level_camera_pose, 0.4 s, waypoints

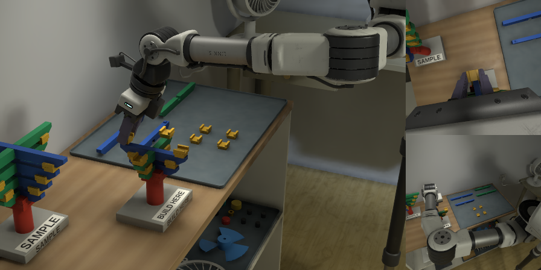R -154 645 1248, -35 93 15, 40 0 92, 25. Base. Camera 814, 0 46 89, 100 -1 0
R462661562465593515540500592025 B500500500

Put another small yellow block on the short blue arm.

R462662562465593515540500592000
